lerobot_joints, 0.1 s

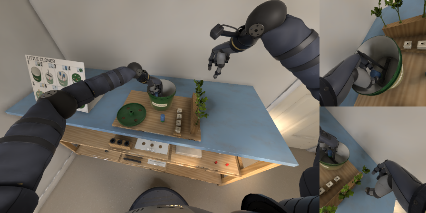R joints 89 57 -61 109 70 -92 46, 547 -270 305, 0 0 -100, 100 -1 0, 29, tips 15 16 124, 15 77 125, 6 44 74, -10 40 66, -21 39 60. L joints 81 15 -87 63 89 -49 -11, 660 -27 94, 1 -2 -100, -55 83 -2, 6, tips 16 -31 124, 16 -59 125, 7 -45 63, -10 -43 56, -22 -42 51. Torso joints 702. Camera 129 -6 562, 67 -5 -74, -8 -100 0
{"right_j1.pos": 88.9, "right_j2.pos": 57.4, "right_j3.pos": -61.0, "right_j4.pos": 108.8, "right_j5.pos": 70.2, "right_j6.pos": -92.4, "right_j7.pos": 46.2, "right_grip.pos": 30, "right_thumb_x.pos": 15.1, "right_thumb_y.pos": 16.4, "right_thumb_z.pos": 124.5, "right_index_x.pos": 15.4, "right_index_y.pos": 77.2, "right_index_z.pos": 125.3, "right_middle_x.pos": 6.0, "right_middle_y.pos": 43.8, "right_middle_z.pos": 74.3, "right_ring_x.pos": -9.9, "right_ring_y.pos": 40.0, "right_ring_z.pos": 66.2, "right_little_x.pos": -21.5, "right_little_y.pos": 39.4, "right_little_z.pos": 59.7, "left_j1.pos": 81.4, "left_j2.pos": 14.6, "left_j3.pos": -86.7, "left_j4.pos": 62.7, "left_j5.pos": 89.0, "left_j6.pos": -49.2, "left_j7.pos": -10.9, "left_grip.pos": 6, "left_thumb_x.pos": 15.8, "left_thumb_y.pos": -31.0, "left_thumb_z.pos": 123.8, "left_index_x.pos": 15.8, "left_index_y.pos": -58.6, "left_index_z.pos": 124.7, "left_middle_x.pos": 6.8, "left_middle_y.pos": -45.1, "left_middle_z.pos": 63.1, "left_ring_x.pos": -10.4, "left_ring_y.pos": -42.6, "left_ring_z.pos": 55.7, "left_little_x.pos": -22.1, "left_little_y.pos": -41.7, "left_little_z.pos": 50.7, "t1.pos": 701.9}

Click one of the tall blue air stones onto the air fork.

{"right_j1.pos": 88.9, "right_j2.pos": 57.4, "right_j3.pos": -61.0, "right_j4.pos": 108.8, "right_j5.pos": 70.2, "right_j6.pos": -92.4, "right_j7.pos": 46.3, "right_grip.pos": 31, "right_thumb_x.pos": 15.2, "right_thumb_y.pos": 16.0, "right_thumb_z.pos": 124.5, "right_index_x.pos": 15.4, "right_index_y.pos": 77.3, "right_index_z.pos": 125.3, "right_middle_x.pos": 6.0, "right_middle_y.pos": 43.8, "right_middle_z.pos": 74.9, "right_ring_x.pos": -10.0, "right_ring_y.pos": 40.0, "right_ring_z.pos": 66.3, "right_little_x.pos": -21.0, "right_little_y.pos": 39.6, "right_little_z.pos": 59.8, "left_j1.pos": 81.5, "left_j2.pos": 14.6, "left_j3.pos": -87.2, "left_j4.pos": 63.2, "left_j5.pos": 87.7, "left_j6.pos": -48.5, "left_j7.pos": -10.2, "left_grip.pos": 0, "left_thumb_x.pos": 18.0, "left_thumb_y.pos": -47.5, "left_thumb_z.pos": 118.3, "left_index_x.pos": 18.4, "left_index_y.pos": -42.8, "left_index_z.pos": 118.8, "left_middle_x.pos": 6.8, "left_middle_y.pos": -45.2, "left_middle_z.pos": 63.1, "left_ring_x.pos": -10.1, "left_ring_y.pos": -42.0, "left_ring_z.pos": 56.0, "left_little_x.pos": -21.5, "left_little_y.pos": -41.2, "left_little_z.pos": 51.0, "t1.pos": 701.9}
